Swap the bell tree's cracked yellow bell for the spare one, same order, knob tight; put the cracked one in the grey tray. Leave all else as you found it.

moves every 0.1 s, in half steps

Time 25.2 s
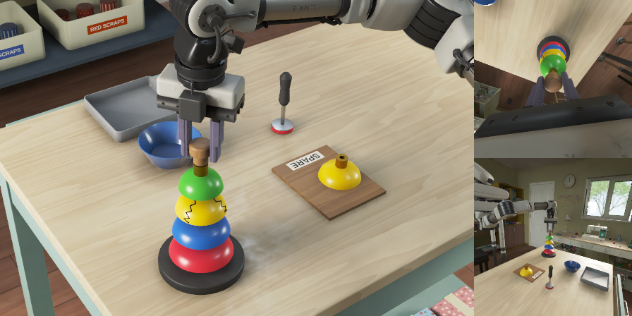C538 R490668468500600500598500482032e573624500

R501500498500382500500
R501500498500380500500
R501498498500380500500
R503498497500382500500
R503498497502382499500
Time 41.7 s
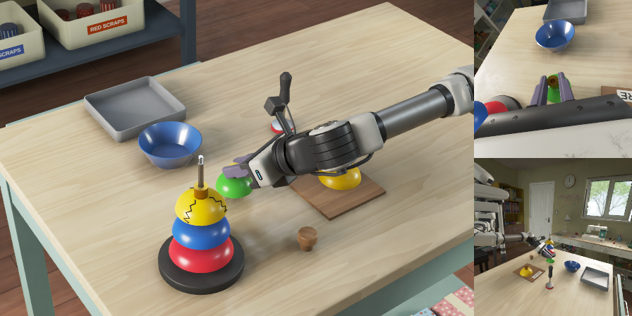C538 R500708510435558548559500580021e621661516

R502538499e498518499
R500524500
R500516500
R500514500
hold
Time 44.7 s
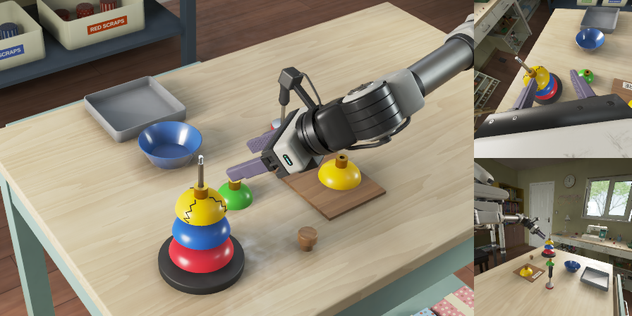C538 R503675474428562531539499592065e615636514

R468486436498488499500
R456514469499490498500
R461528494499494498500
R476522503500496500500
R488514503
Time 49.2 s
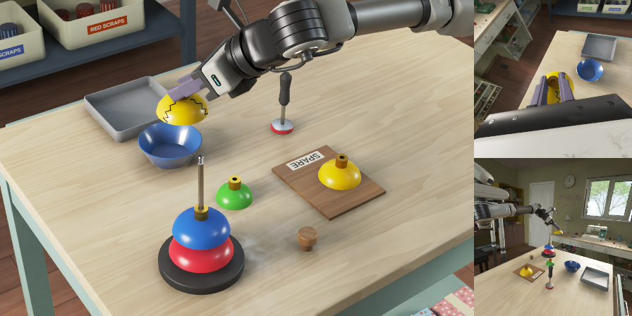C538 R478657495429563532541500591021e602631512

R464524610501514502500
R464526610501514502500
R465526612502512499500
R465526612502512499500
R464524610501512502500
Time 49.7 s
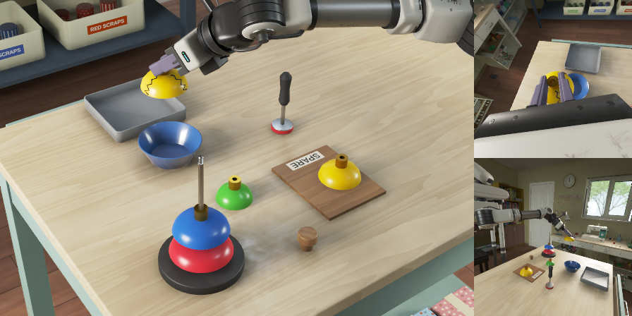C538 R469663523433563540551500586021e596637513

R464526610501512502500
R464524610502514499500
R464526608502514499500
R465530605501512502500
R468540602501512502500
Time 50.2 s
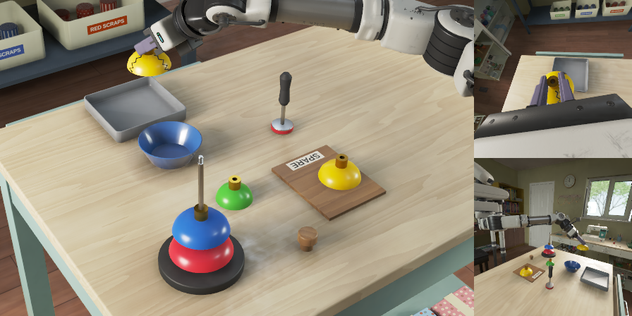C538 R459670551438563546560500580021e584644511

R471550595502510499500
R473562580502510499500
R475572567501508502500
R482584553501506502500
R486590539500504500500
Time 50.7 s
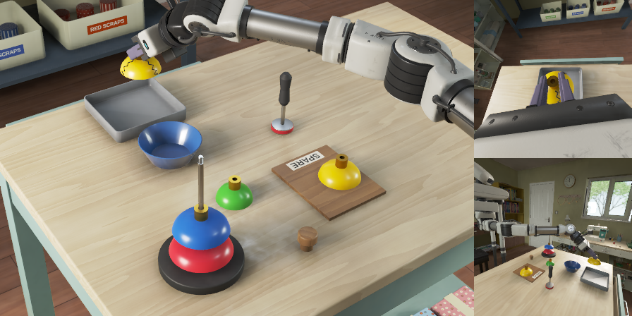C538 R453687571442563551566500575021e570654505

R490594524502504499500
R493592512
R495582504
R498566501
R499544498
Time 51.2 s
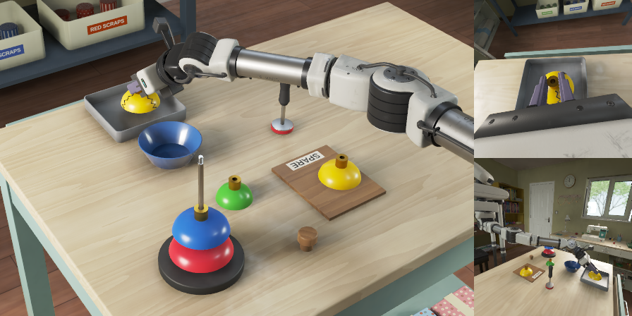C538 R451709574443563553567500574021e565665501

R500526500
R499516498
R499512498
hold
hold
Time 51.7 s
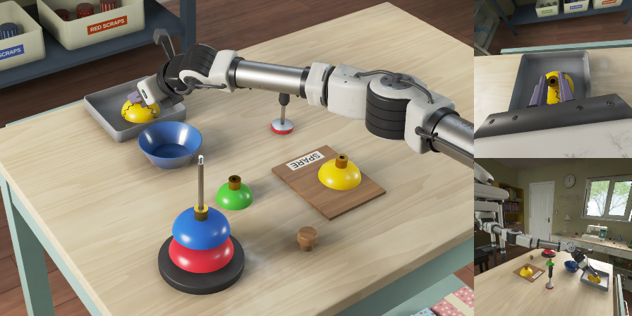C538 R451713574443563552567500574021e564667501

R500504500500500500517
hold
hold
hold
hold
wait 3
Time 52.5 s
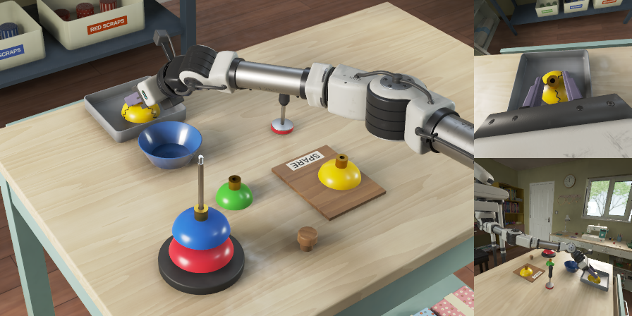C538 R451714574443563553567500574038e564667501

R504490499
R507478496
R512458490
R518442483
R532426474
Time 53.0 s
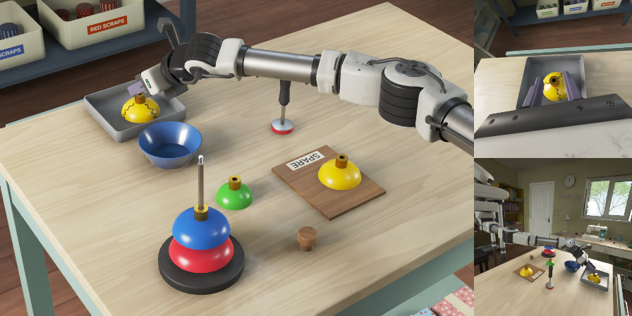C538 R454704572443563553567500574038e570663505

R549420466498496501500
R569432456498494501500
R585452447498492499500e612460537
R592470443499492498500
R596480444499490498500
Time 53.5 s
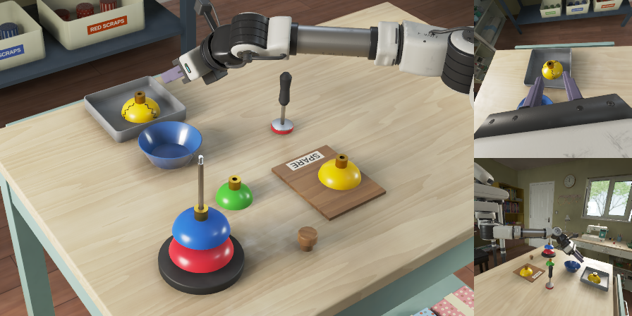C538 R474690560440563550563499577038e595653515

R598484443498490501500
R599484445498490501500
R599488445498490501500
R601490445498490499522
R601492445498490499500
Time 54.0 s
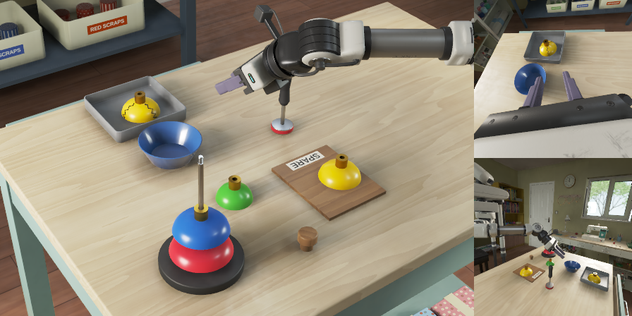C538 R499687546436563544557500582038e624651516

R601494447499490498500e609486476
R602498449500490500500e609488467
R602502451498490501500
R602504451498490501500
R603504452498490501500
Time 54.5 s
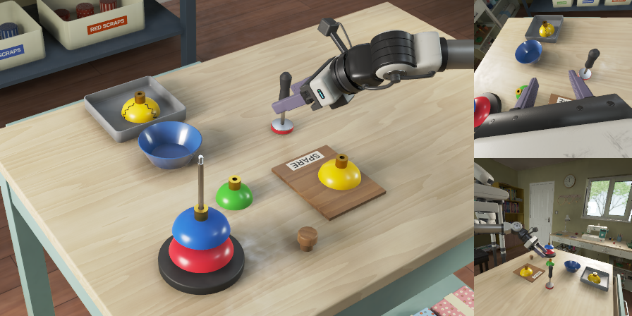C538 R526687534433563539550500587060e652649508

R603508452499490498500
R600512455499490498500
R590524458498490501500
R579538463498492501500e578514430
R559552473498494501500e557520445
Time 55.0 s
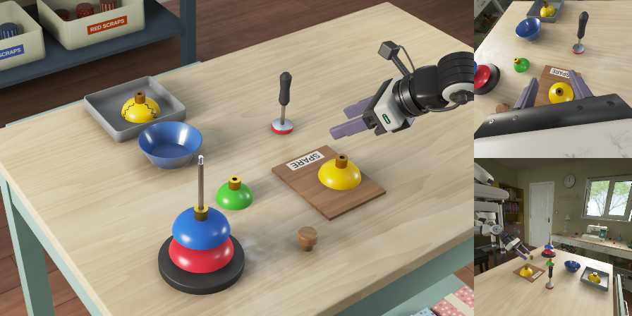C538 R549693524431564534543500590060e677652491

R539558483500496500500
R518552491
R507536496
R502522499
R501512502
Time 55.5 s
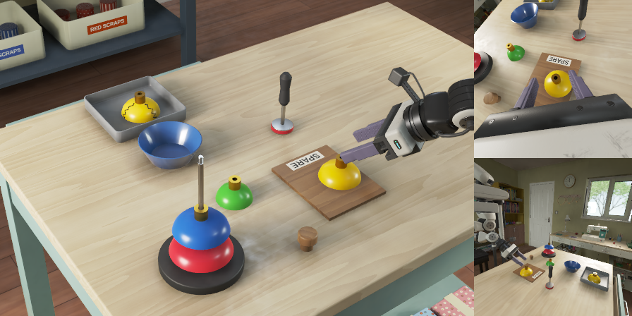C538 R553703522430563533542500591060e682659486

hold
R500502500
hold
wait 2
R494508502500500500475
R489518505
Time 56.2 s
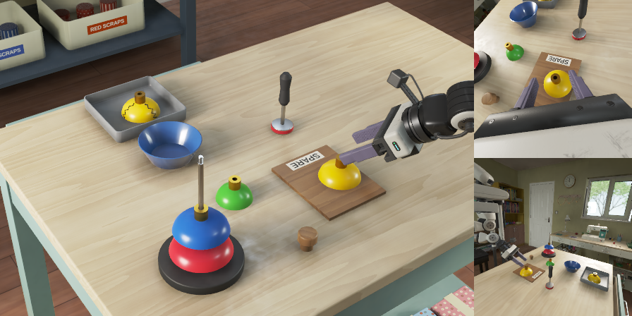C538 R552704522430564533542500591060e682659486

R484532511
R483538513
R482534511
R487524506
R493514504
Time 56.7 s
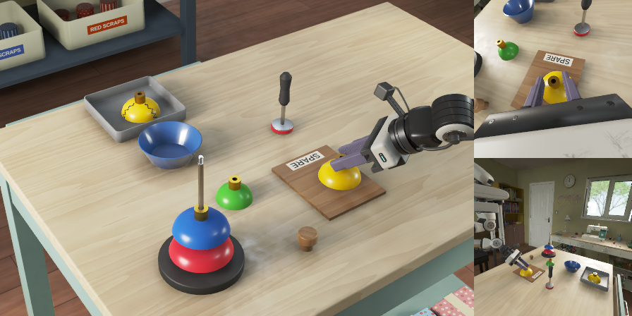C538 R548712525430564533542500591035e678667490

hold
hold
R500500500500500500480
hold
hold
hold
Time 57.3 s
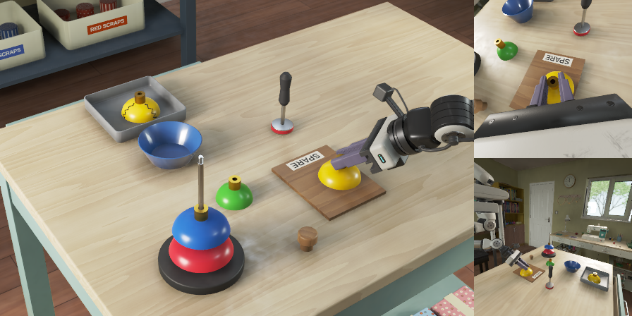C538 R548712525430564533542500591021e678668490

hold
hold
hold
R500500500500500500490
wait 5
R500488500
R500476500
R500452500e501454504
R500432500e501438504
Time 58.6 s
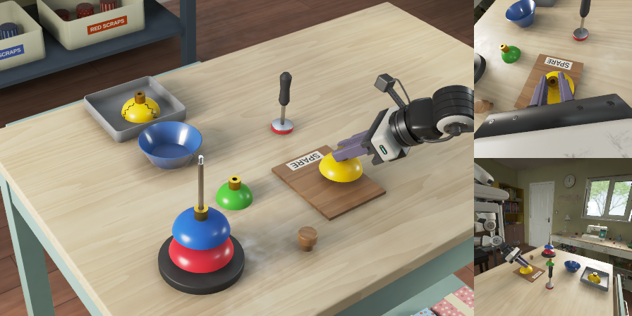C538 R548706525430564533542500591021e678664490

R500408500
R500394500
R497386497
R491386490
R479390477500498500500
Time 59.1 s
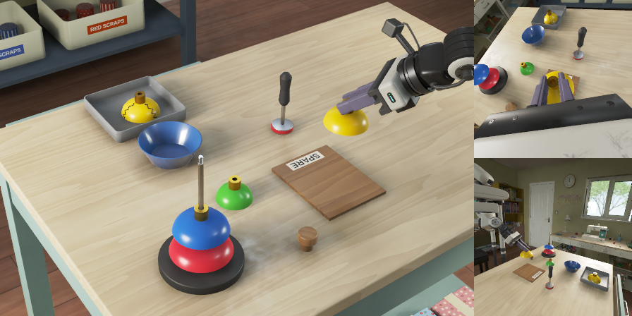C538 R547679523430564532542500591021e677645489

R466398462
R453414445500496500500e464434514
R443432431501496502500
R436452420501496502500
R432468413500496500500e430468540
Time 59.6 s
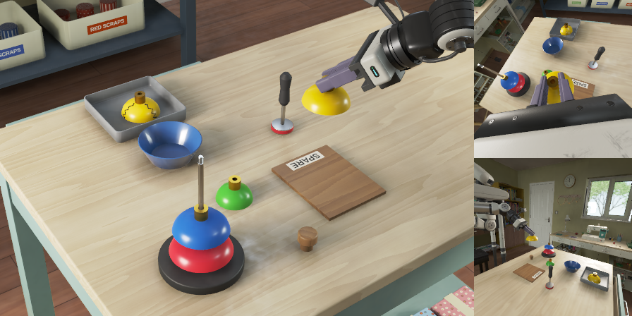C538 R534661507429564530539500592021e667629493

R429482410500494500500e417484550
R427488408500494500500e405498560
R427492408500494500500e395496556
R427492408500494500500e384500551
R427492408e377494543
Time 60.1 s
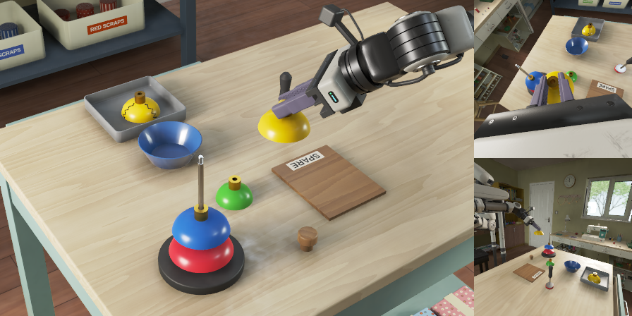C538 R516658483428564527535500594021e642626506

R430492412501496502500e370500534
R436492420501494502500e378506524
R446494432e399498512
R461496451e426496504
R476496467500498500500e449504502
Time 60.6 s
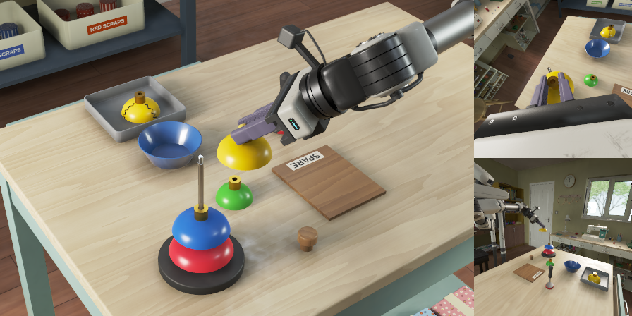C538 R502656466427563525532500595021e614625511

R489498482e469516507
R493498491e479518506
Re488512503
hold
hold
hold
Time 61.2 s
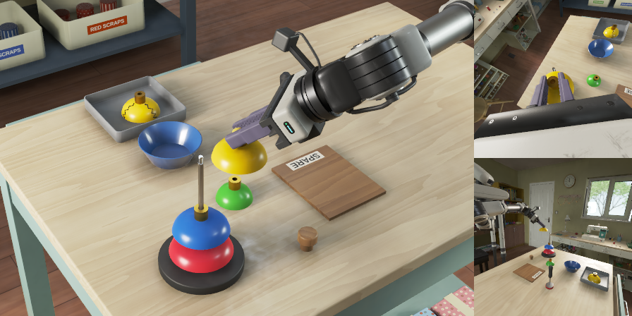C538 R501656464427563525532500595021e609628512

hold
R491500505499500498500
R481500507
R466500512499500496500
R456500514498500494500
R449498517498500492500
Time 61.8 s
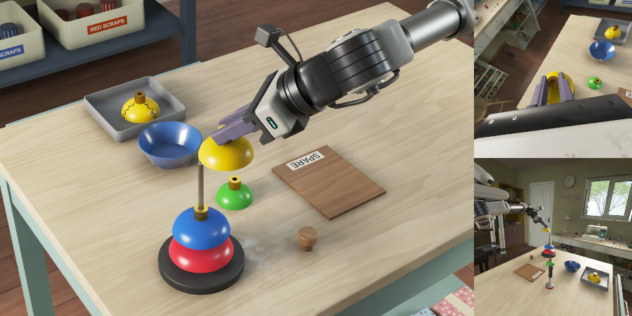C538 R495656466429566524532500595021e604628511

R450500516496500495500
R462506513499500496500
R477514508499500498500
R490514503
R498514501
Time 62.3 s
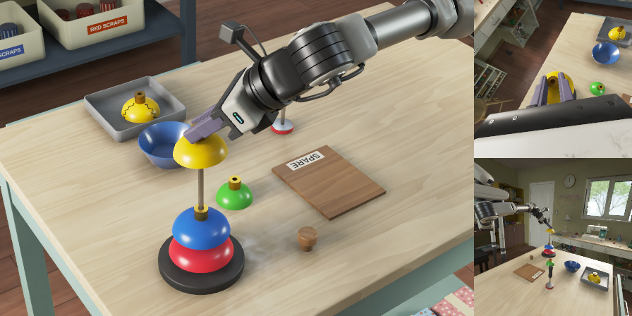C538 R486658469431569523532500595021e598629510

R502514499
R502512499
R500508500
R500502500
hold
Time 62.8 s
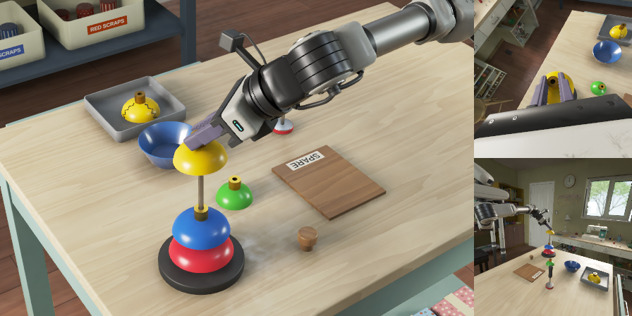C538 R486661469431569523532500595021e598630511

hold
R500502500
R499506502
R498510501
R498512501
R498514501
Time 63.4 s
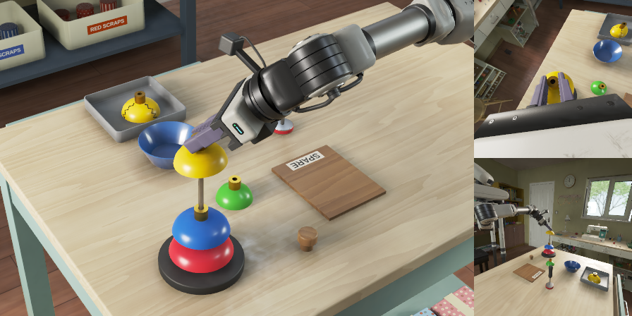C538 R486663469431569523532500595021e598630511

R499512502
hold
R496502501
hold
hold
R498506501501500504500
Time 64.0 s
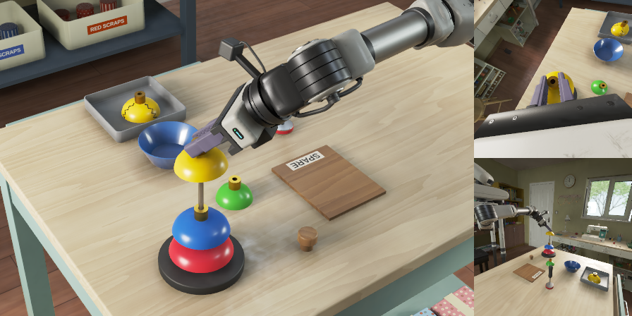C538 R487664469431569523532500595021e597631511

R500512500502500508500
R502522499503500512500
R504530499503500510500
R504542499502500506500
R502550499
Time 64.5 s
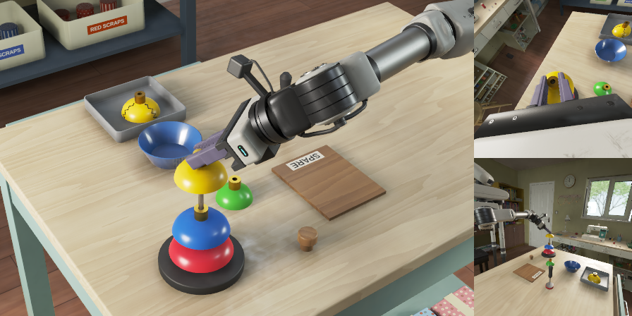C538 R487671469427564524532500595021e599636513

R502554499
R502554499
R501546498
R501534498
R500522500
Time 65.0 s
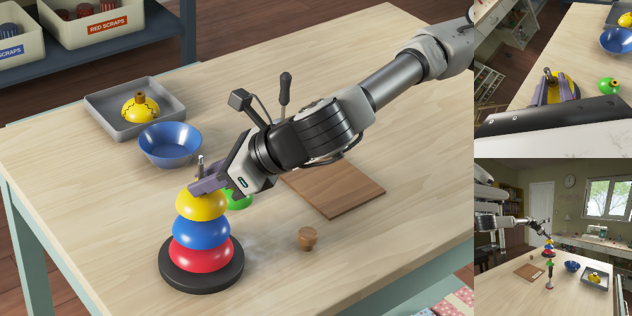C538 R487683469427563525532500595021e598643514

R500514500
R500506500
hold
hold
R501502502499500498517
hold
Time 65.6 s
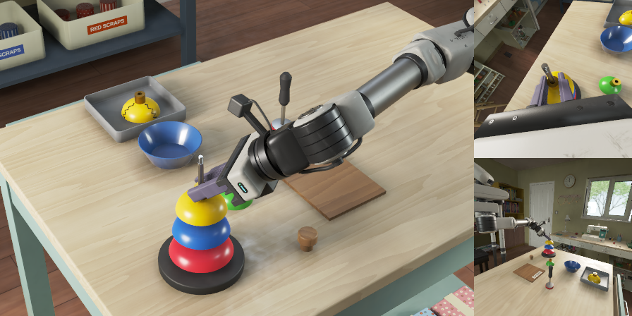C538 R487685469427563525532500595021e598644514

hold
R500502500500500500500
hold
hold
hold
hold
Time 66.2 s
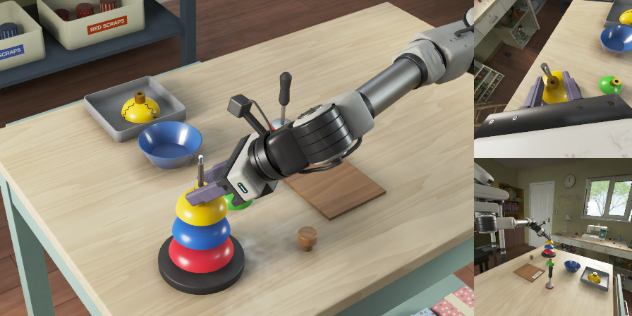C538 R487685469427564524532500595038e598644514

R508494498
R515486496e512484499
R530472489
R543462490500502500522
R554462516500508500500
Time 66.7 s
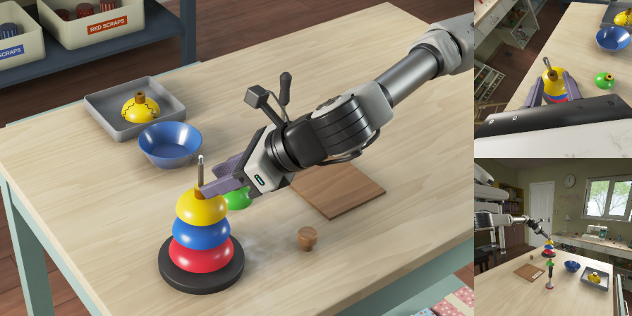C538 R494679467427563525533500595038e602640514

R555472549501514502500
R542492584501518504500
R525510603501522504500e563512501
R516524610502524501500
R515532604502522501500
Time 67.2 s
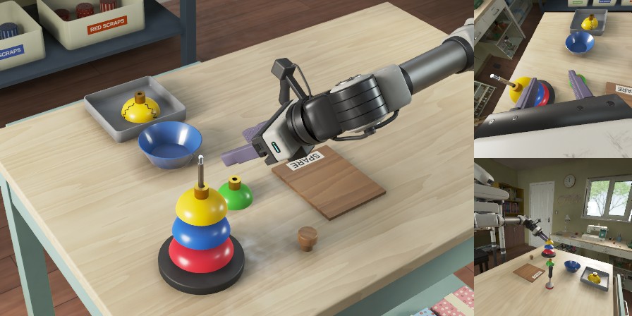C538 R502679490431562538549500587060e618641515

R513544592501520502500
R511556578501518502500
R507566556502512501500
R506572538502508501500e507542502
R504572522e502540501
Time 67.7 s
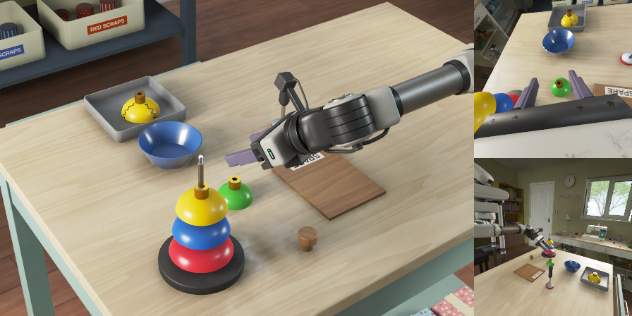C538 R504695506435560547558500581060e624652516

R503566512500504500500e503538503
R501552504
R500534500
R499520498
R500510500
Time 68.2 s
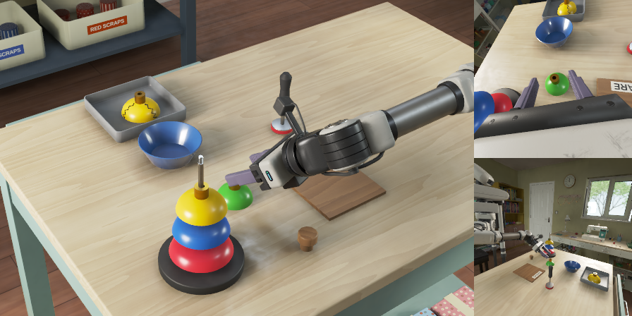C538 R504705507436560548560500580060e624659516

R500504500
hold
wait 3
R497508503500500500475
R491518507
R484528511
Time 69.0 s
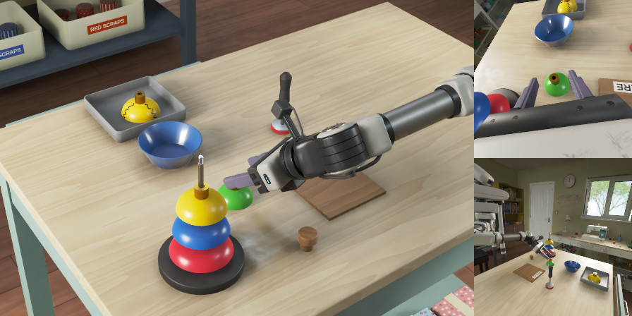C538 R503708508436560548559500580060e623661516

R481534514
R483530513
R486524510e490510501
hold
R499504502
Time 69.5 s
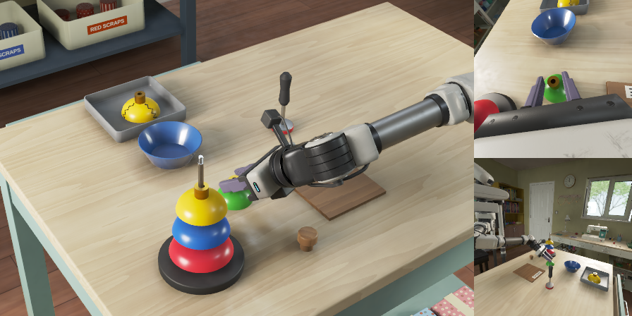C538 R500714510436560548560500580035e620664516

hold
R501500502500500500481
hold
hold
hold
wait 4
